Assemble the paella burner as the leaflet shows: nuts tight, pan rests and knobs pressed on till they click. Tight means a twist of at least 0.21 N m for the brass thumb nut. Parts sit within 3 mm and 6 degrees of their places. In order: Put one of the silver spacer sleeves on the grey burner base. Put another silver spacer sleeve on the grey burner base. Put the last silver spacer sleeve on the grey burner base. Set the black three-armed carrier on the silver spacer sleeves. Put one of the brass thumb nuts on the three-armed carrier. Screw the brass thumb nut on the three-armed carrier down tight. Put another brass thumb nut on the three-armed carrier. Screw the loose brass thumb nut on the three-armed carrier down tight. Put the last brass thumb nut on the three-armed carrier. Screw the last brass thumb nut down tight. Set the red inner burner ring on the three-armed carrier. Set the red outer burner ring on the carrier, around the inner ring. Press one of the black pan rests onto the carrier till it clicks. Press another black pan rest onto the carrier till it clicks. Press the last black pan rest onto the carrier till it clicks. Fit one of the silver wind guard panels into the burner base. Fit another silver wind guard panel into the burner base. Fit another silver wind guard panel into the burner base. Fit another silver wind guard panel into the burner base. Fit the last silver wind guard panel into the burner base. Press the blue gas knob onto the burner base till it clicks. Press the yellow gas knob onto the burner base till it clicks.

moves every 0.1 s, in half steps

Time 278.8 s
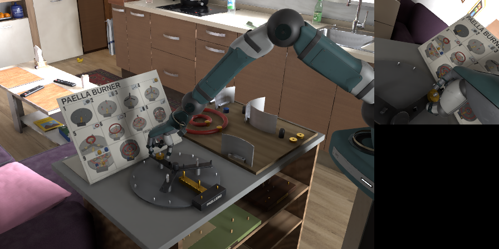C528 R476668521500600500406500535019t511524624i519571625m507544570e562552493

Rt485508500i514492500
Rt493509499i507492499
Rt502511499i498490498
Rt509513499i493487497
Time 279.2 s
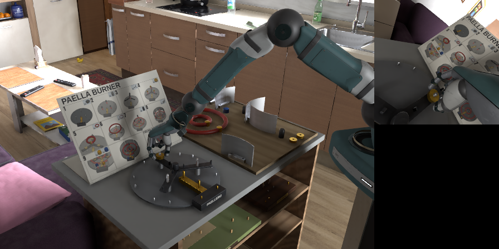C528 R476668521500600500406500535004t499533624i531562625m507544570e562552493

Rt510513498i493487496
Rt511508499i494490497
Rt512507499
Rt512507498i493491496
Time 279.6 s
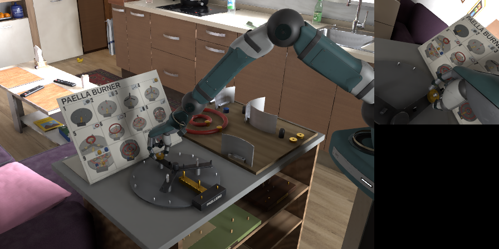C528 R475668521500600500406500535004t502534624i529561625m507544570e562552493

Rt513509497i493490496
Rt513510497i492490496
Rt513511496i493489496
Rt512513496i494488496
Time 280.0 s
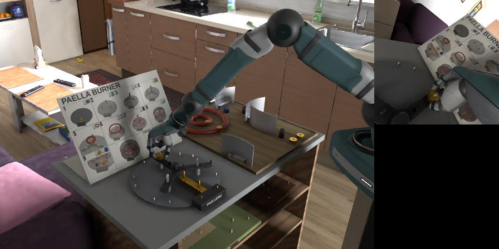C528 R475668521500600500406500535011t509529624i521566625m507544570e562552493

Rt511514496i496487496
hold
Rt502498500i498502500
Rt500495500i499505500
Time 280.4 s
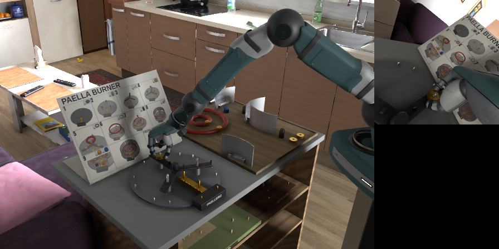C528 R475668521500600500406500535013t515528624i515567625m507544570e562552493

Rt498495500i501504500
Rt492498500i507501500
Rt486503500i513497500
Rt484507500i515493500
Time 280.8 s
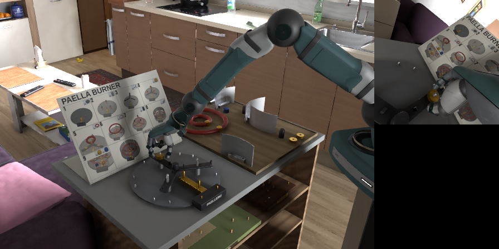C528 R476668521500600500406500535018t507524624i522570625m507544570e562552493

Rt490509499i511492499
Rt499510499i502491499
Rt507513499i495488498
Rt510514498i492486496
